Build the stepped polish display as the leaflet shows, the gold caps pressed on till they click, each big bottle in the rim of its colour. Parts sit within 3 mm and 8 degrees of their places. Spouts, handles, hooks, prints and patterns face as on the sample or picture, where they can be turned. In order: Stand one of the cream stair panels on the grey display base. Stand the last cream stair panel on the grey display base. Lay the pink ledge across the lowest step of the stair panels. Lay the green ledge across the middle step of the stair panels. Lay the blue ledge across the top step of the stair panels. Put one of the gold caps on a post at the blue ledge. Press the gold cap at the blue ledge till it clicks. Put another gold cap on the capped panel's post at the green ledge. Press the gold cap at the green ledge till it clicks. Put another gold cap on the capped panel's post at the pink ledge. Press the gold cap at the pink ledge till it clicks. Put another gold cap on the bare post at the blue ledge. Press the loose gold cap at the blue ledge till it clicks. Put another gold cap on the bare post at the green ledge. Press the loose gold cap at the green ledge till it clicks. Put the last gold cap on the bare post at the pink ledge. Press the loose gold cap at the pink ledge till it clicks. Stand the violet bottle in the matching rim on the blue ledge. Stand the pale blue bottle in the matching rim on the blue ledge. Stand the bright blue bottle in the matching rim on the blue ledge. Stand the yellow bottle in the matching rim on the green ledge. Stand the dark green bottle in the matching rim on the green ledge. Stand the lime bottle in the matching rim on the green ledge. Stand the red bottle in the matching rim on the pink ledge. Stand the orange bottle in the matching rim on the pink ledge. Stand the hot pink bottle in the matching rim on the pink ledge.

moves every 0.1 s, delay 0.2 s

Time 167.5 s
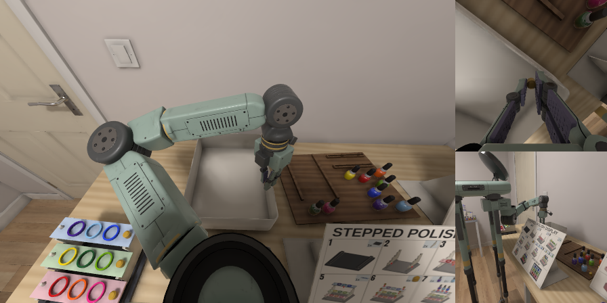C547 R522599314506600492553490416013e431559306

R442498500501513501500e465489435
R442499499501512501500e471490433
R443499499501511501500e479490434
R443499500501511501500e485490435
R443498500501510501500e490494440
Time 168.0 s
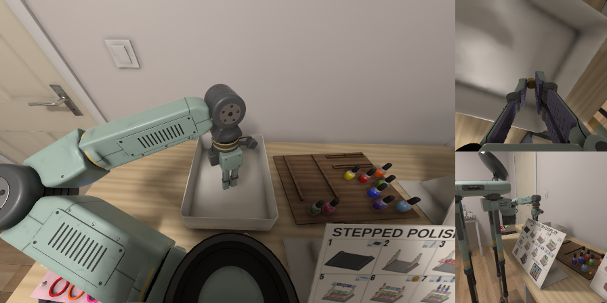C546 R488598314503600494532493405013e414554272

R442498500501510501500e495494444
R442499500501509501500e500492448
R442499500501509501500e502494453
R445501500501508501500e502502464
R454507500e503499471
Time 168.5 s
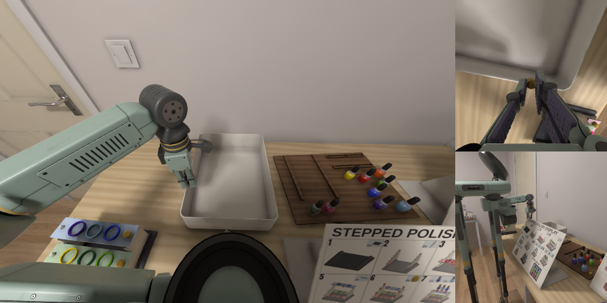C546 R461598314502600495516495401013e411551243

R465512500e504497480
R479513500500501501500e502500489
R491512501
R498507501
hold
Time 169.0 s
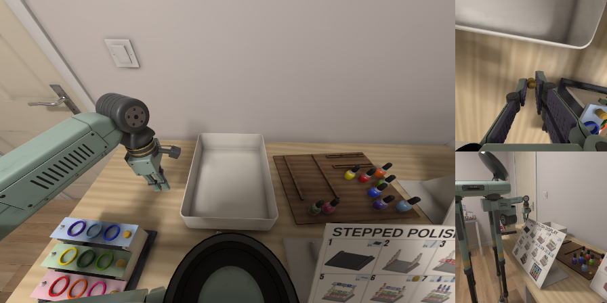C546 R446603314501600495512495401013e412552233

hold
hold
B494494506
B484485515
B474475524
B469470529
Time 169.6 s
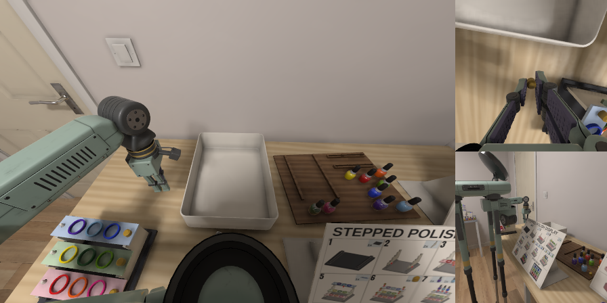C547 R446604314501600495512495401013e412552233

B471472527
B477478521
B488489512
hold
hold
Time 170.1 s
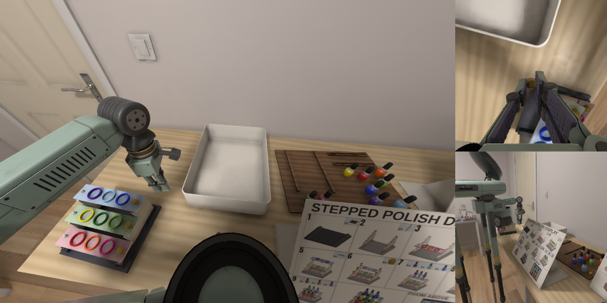C546 R445603314501600496512496401013e411553234

hold
hold
hold
hold
R498493500
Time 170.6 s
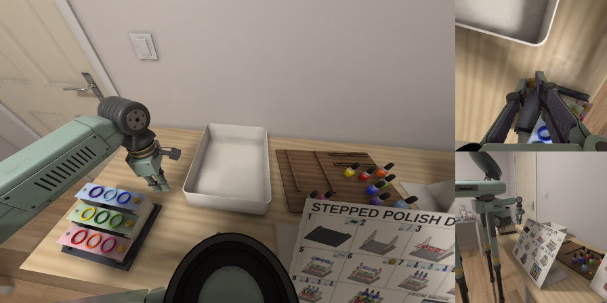C546 R445603314501600495512495401013e412552233

R495486499
R482480499500501500500
R469478498500502500500e503496490
R456482497500506500500e507487484
R449487497501510501500e507490483
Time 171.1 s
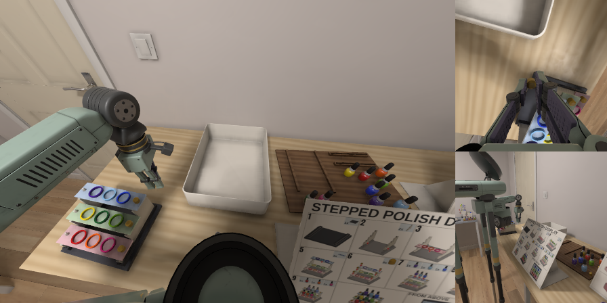C547 R438596313501600495510495401013e413551231

R446491496502512501500e503501487
R446495496502514501500e502502490
R444496497502515501500e503496493
R446495497502514501500e501499497
R448496497502512501500e498505501
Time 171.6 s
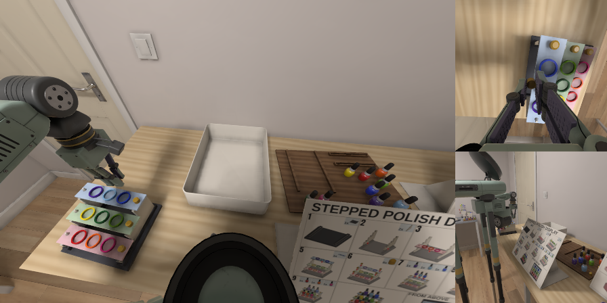C546 R410591312501600498488498401013e415548224

R449499497501510501500
R458506498500506501500
R469512498
R484513499
R494512500
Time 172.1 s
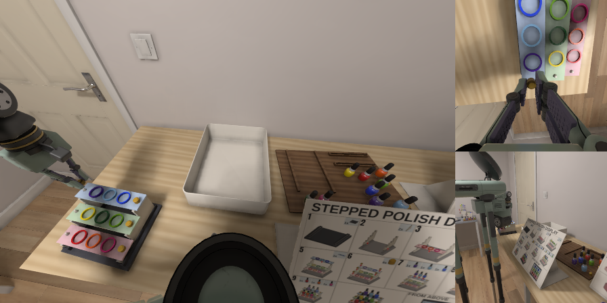C547 R386593310500600500474500403013e413552226

R499507501
hold
hold
R501503501
R501506501
R501508500
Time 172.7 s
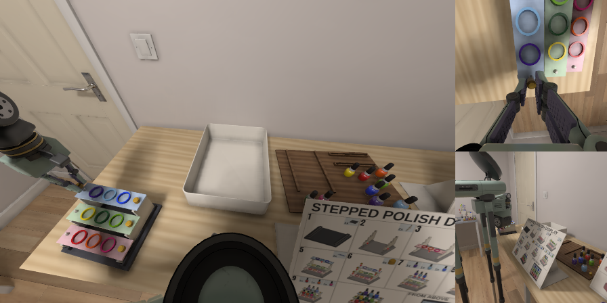C546 R385596310500600500474500403013e413554226

R500508500
R500507500
R500507501
hold
hold
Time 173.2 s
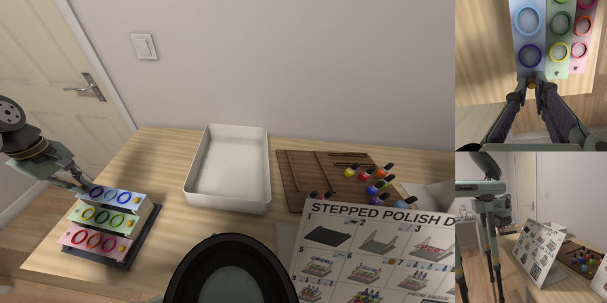C546 R386599310500600500474499403013e413556226

R500502500500500500510
R500502500500500500507
hold
hold
R500498500
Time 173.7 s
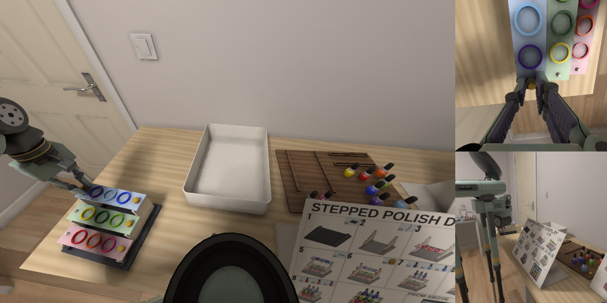C547 R386600310500600499474499403021e413556226

R500493500
R500489500
R499491497
R498495494
hold
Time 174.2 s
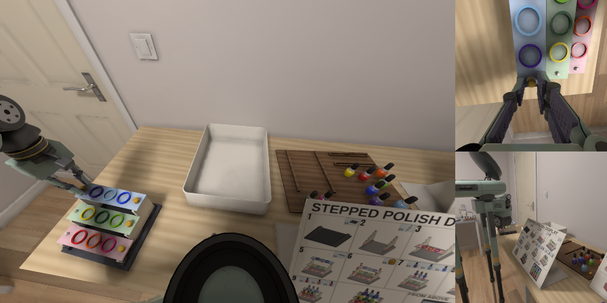C546 R386597310500600500474500403021e413554226

hold
hold
R500500500500500500479
hold
hold
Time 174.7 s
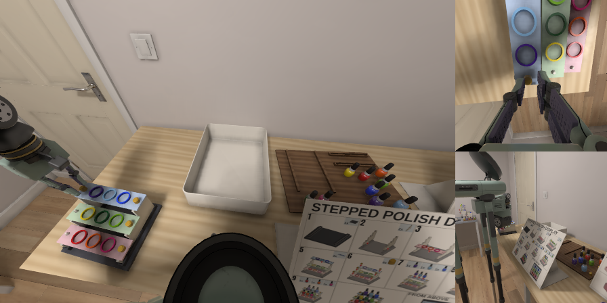C547 R385596309500600500474499403020e413554225

hold
hold
hold
R500502500
R500504500
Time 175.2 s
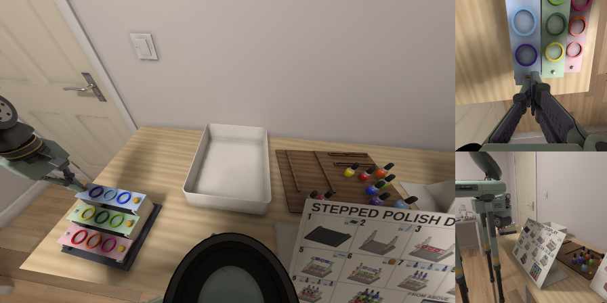C546 R385596309500600500474500403000e413554225

R500508500
R500511500
R500513500
R500517500
R500518500
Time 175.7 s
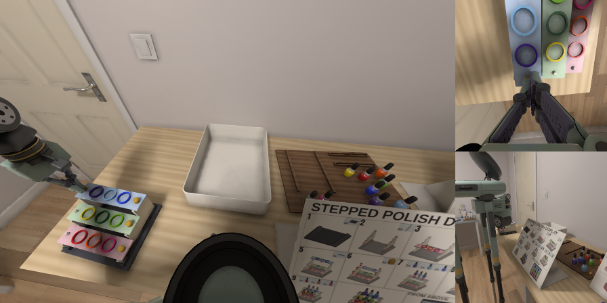C546 R385598309499600500474500403000e413556225

hold
R499518500
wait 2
R500511500499500500500
R501503500500500500500
R505491500
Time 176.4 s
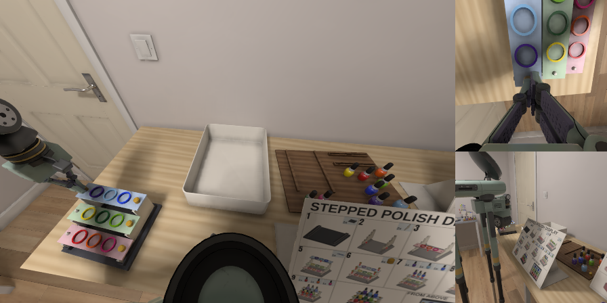C546 R385598309499600501474501403000e413556225

R512479501
R528476501500499500500
R542483501499498500523
R552492502499496500500
R556498502499495500500
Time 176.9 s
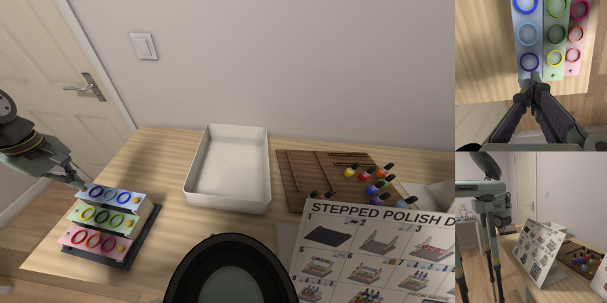C546 R394591309499600501475501403000e415551223

R558502502499494499500e505489497
R557503502499494499500e505486501
R558503501498494499500
R557502501498494499500
R557503502499493498500e497497514
